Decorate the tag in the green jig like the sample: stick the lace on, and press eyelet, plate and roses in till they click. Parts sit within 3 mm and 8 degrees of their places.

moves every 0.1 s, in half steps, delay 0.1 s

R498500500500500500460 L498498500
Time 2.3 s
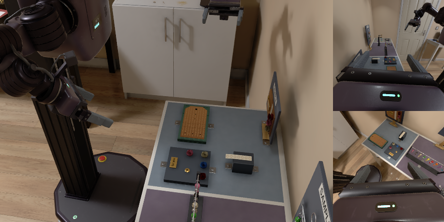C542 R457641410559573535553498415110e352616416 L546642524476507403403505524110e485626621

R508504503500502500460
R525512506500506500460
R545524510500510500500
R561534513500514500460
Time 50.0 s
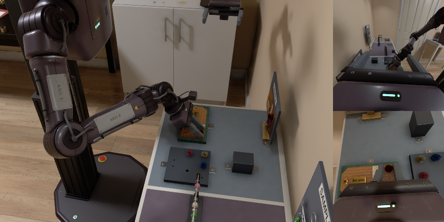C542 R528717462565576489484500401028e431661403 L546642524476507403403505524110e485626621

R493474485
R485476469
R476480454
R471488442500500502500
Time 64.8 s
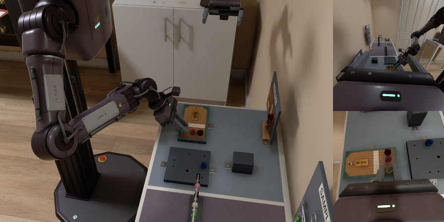C542 R515714464563577490484500401021e425659400 L546642524476507403403505524110e485626621

R500502500
R498506500
R498506500
R498506500
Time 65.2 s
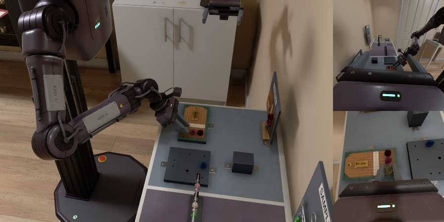C542 R515715464564576490484500401021e425660400 L546642524476507403403505524110e485626621

R498506500
R496506500
hold
hold
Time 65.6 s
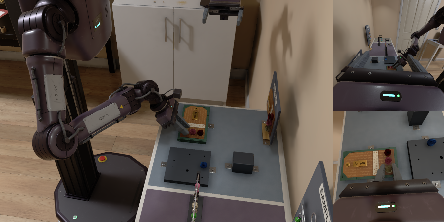C542 R515716464564576490484500401021e425660400 L546642524476507403403505524110e485626621

R498504498
R498508498
R496512498
R496516498
hold
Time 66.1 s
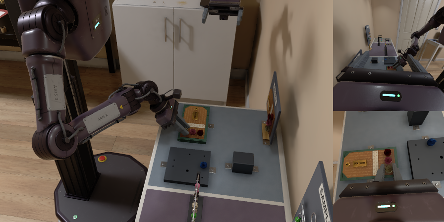C542 R515716464564576490484500401021e426660400 L545642524476507403403505524110e485626621

R496514498
R496508498
R496502500
R498500500
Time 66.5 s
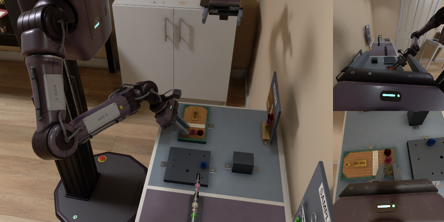C542 R516716464564576490484500401021e426660400 L546642524476507403403505524110e485626621

hold
R496500500
hold
R496500500502500500510
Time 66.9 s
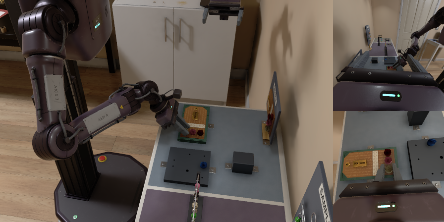C542 R516716464564576490484500401021e426660400 L546642524476507403403505524110e485626621

R498500500502500500507
R498500500500500500500
hold
hold
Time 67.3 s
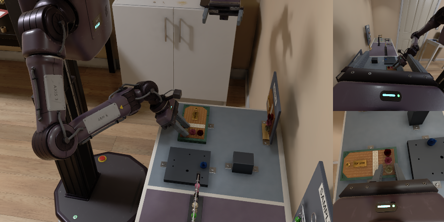C542 R516717464564576490484500401031e425660400 L546642524476507403403505524110e485626621

hold
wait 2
R496488500500500500505
R496474500500500500540
R491462509500500500540
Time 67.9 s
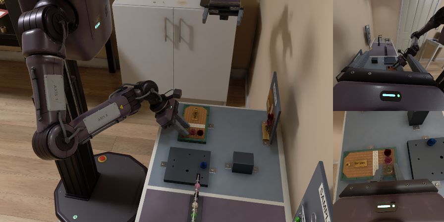C542 R516716464564576490484500401028e425660400 L546642524476507403403505524110e485626621

R486454521500500500540
R481444534500500500540
R476440542500500500540
R477448538500500500536
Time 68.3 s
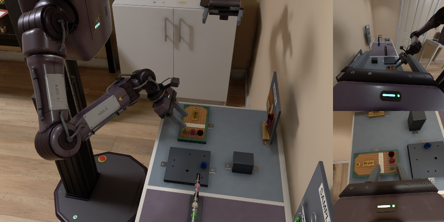C542 R513705469564576490484500401054e429658399 L546642524476507403403505524110e485626621

R481462532
R486476521
R489486511
hold
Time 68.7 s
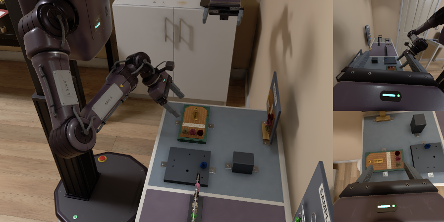C542 R510696476564576490484500401090e438655399 L546642525476507403403505524110e485626621

hold
R498500500
hold
hold
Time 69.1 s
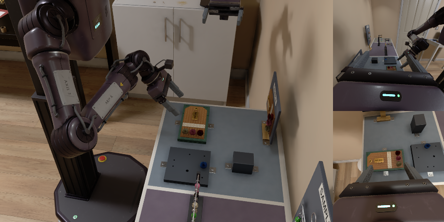C542 R509696476564577490484500401090e439655400 L546642524476507403403505524110e485626621

hold
hold
hold
hold
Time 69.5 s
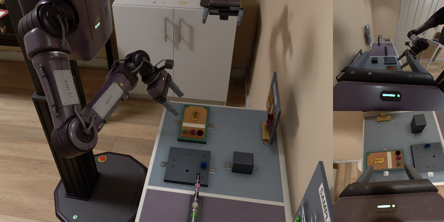C542 R509696476564577490484500401090e439655400 L546642524476507403403505524110e485626621

hold
hold
hold
hold
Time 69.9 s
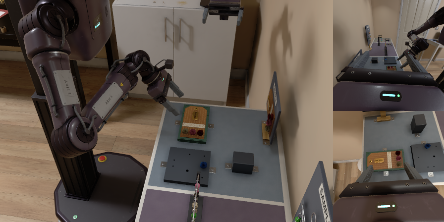C542 R509696476564577490484500401090e439655400 L546642524476507403403505524110e485626621

done
